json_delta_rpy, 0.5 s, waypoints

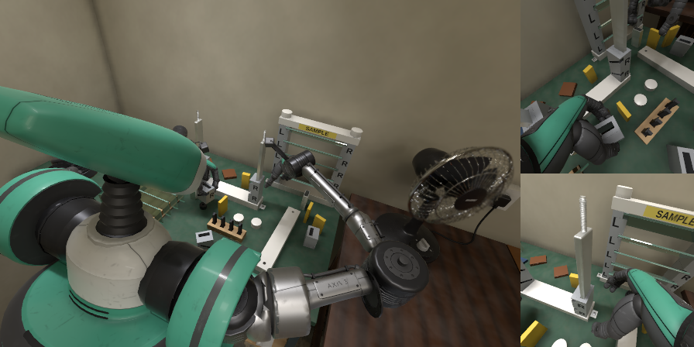R 575 -124 175, 0 45 -89, 100 -2 -1, 65, tips 15 6 125, 23 87 126, 6 87 126, -10 40 66, -22 39 59. L 483 85 99, -39 -22 -89, -90 31 31, 37, tips 15 -18 124, 23 -70 126, 7 -70 125, -10 -43 56, -22 -42 51. Base. Camera -83 -297 721, 75 25 -62, 39 -92 10

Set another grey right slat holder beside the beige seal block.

{"right": {"position": {"x": -0.1, "y": 0.0, "z": 0.0}, "thumb": {"thumb_x": 0.0, "thumb_y": 0.2, "thumb_z": 0.0}, "index": {"index_x": 0.0, "index_y": 0.9, "index_z": -0.1}, "middle": {"middle_x": -0.1, "middle_y": 1.0, "middle_z": 0.0}, "ring": {"ring_x": -0.1, "ring_y": -0.2, "ring_z": 0.3}, "little": {"little_x": 0.2, "little_y": 0.0, "little_z": 0.1}}, "left": {"position": {"x": -101.7, "y": 17.1, "z": -20.1}, "rotation": {"roll": 0.5, "pitch": 0.2, "yaw": -29.4}, "grip": 0.23, "thumb": {"thumb_x": 4.5, "thumb_y": -38.7, "thumb_z": -13.0}, "index": {"index_x": -2.5, "index_y": 22.6, "index_z": -7.3}, "middle": {"middle_x": -1.1, "middle_y": 20.6, "middle_z": -8.4}, "ring": {"ring_x": -0.1, "ring_y": -0.3, "ring_z": -0.2}, "little": {"little_x": 0.6, "little_y": 0.8, "little_z": 0.6}}}
